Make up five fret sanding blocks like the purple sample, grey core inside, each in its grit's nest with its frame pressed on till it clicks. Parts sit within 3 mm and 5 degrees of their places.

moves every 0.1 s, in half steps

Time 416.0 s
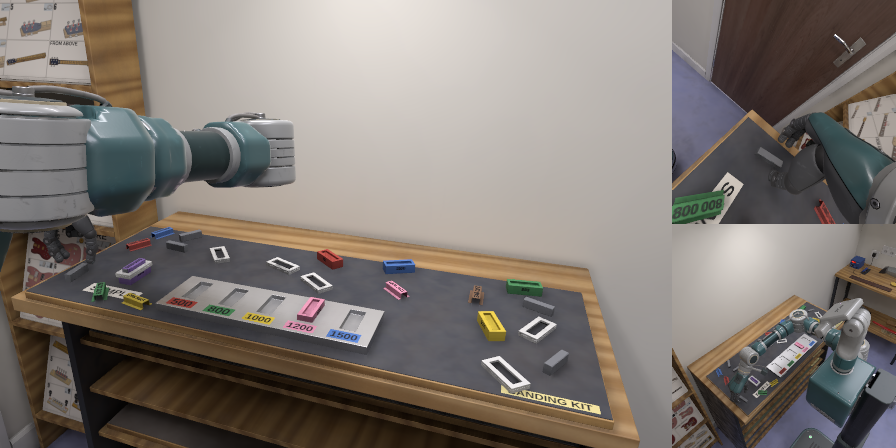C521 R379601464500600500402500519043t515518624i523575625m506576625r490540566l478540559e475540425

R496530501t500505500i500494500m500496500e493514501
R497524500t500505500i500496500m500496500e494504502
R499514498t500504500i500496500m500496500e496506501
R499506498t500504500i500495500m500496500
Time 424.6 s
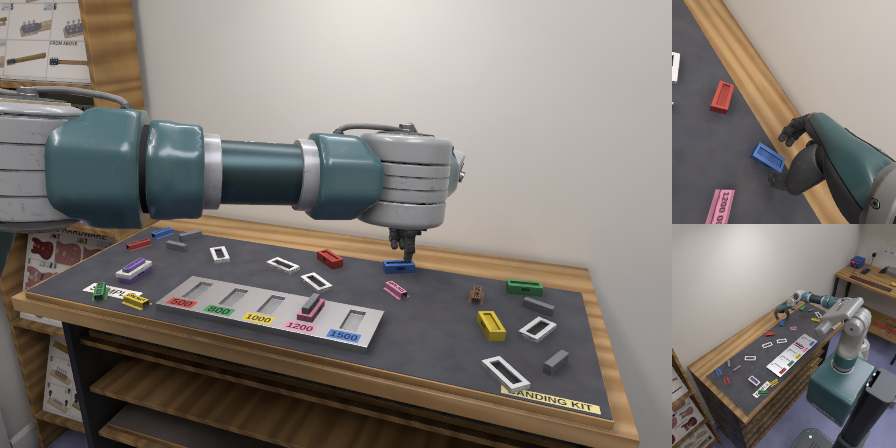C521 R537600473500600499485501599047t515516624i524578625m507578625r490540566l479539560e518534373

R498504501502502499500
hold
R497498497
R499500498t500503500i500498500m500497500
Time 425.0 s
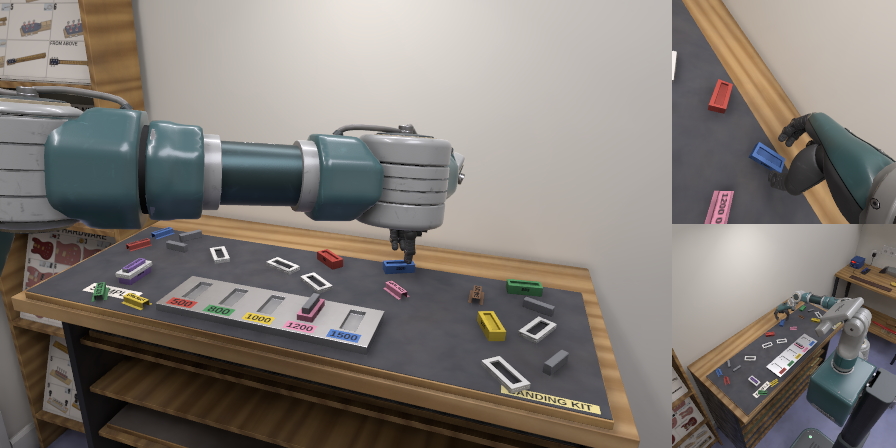C521 R537600473500600500485500599047t515516624i524578625m507578625r490540566l479539560e518535374

R499510498t500505500i500495500m500495500
R496520498m500495500e498506510
R496526498t500504500i500495500m500495500
R497520500t500504500i500495500m500495500
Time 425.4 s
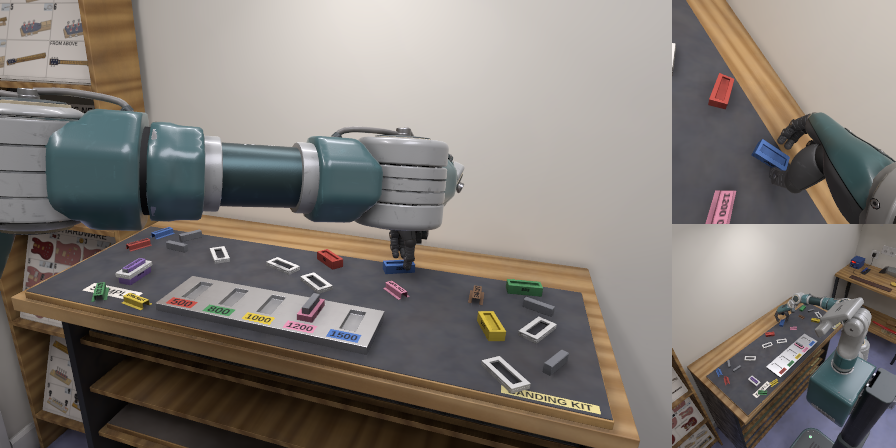C521 R537604473500600500485500599036t515521624i524572625m507571625r490540566l479539560e518535374

R496512498m500495500
Rt500504500i500495500m500495500
Rt500504500i500495500m500495500
Rt500504500m500495500
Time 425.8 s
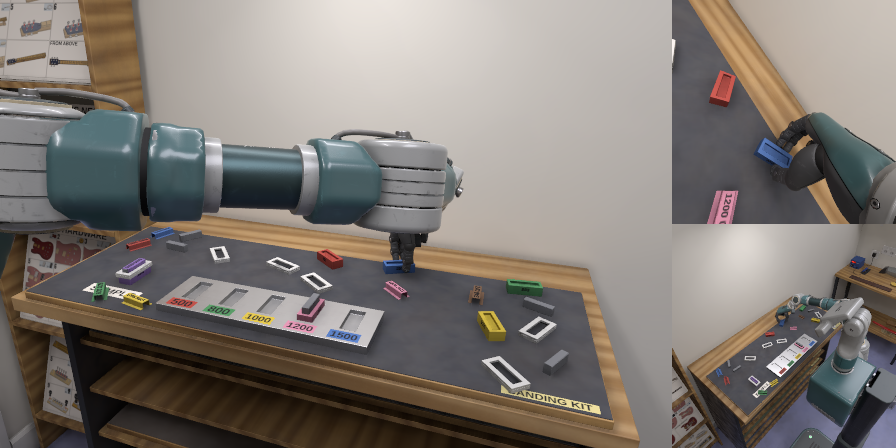C521 R537605473500600500485500599026t515525624i524566625m507565625r490540566l479539560e518536375

Rt500504500i500495500m500495500
Rt500499500i500495500m500499500
Rt500501500i500499500m500499500
Rt500506499m499497499r500500499l500500499
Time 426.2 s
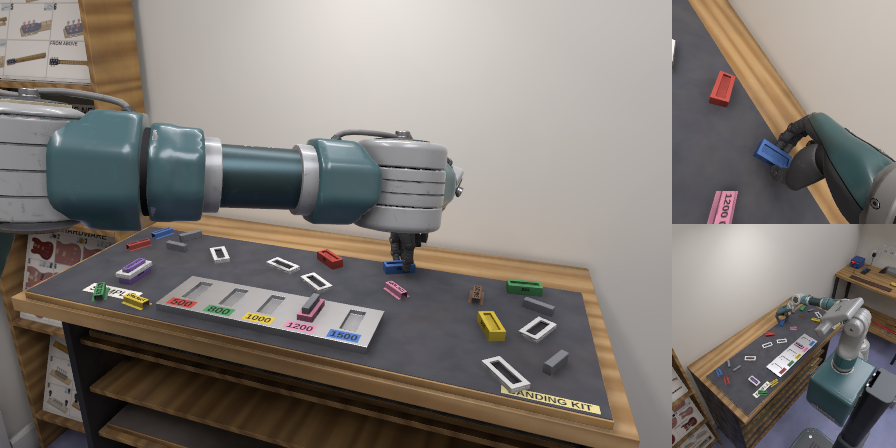C521 R537605473500600500485500599024t515524625i524563626m507564626r490540566l479539560e518536375

Rt501511498i499499499m499496498r500500497l500500497
Rt500509498l501500497
Rt500508498i499496499m500495498r500500497
Ri500495499r500500497l501501498
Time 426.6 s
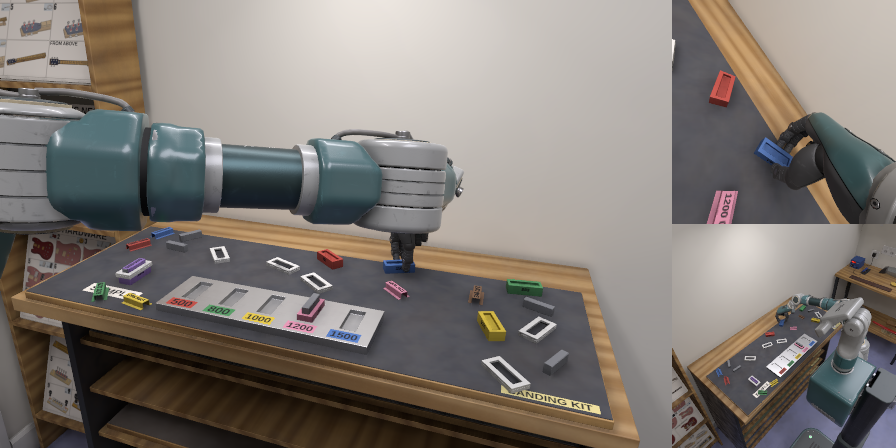C521 R537605473500600500485500599022t515527624i523564625m506563625r490540563l479539557e518536375

Rl500500498
Ri500496499r500500497l500500498
Rr500500497l500500498
hold
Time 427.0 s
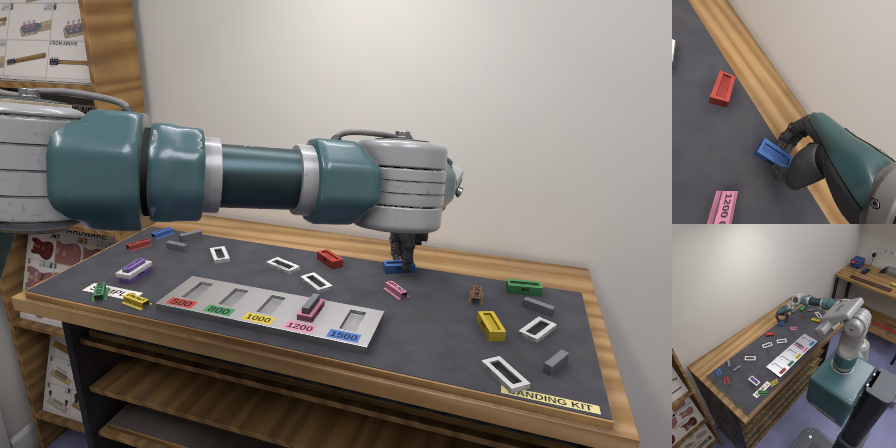C521 R537605473500600500485500599022t515526624i524564625m506563625r490540559l479540554e518536375

R496484498
R496462498r499501499l500501499
R492454491500496500500
R486466476500486500500
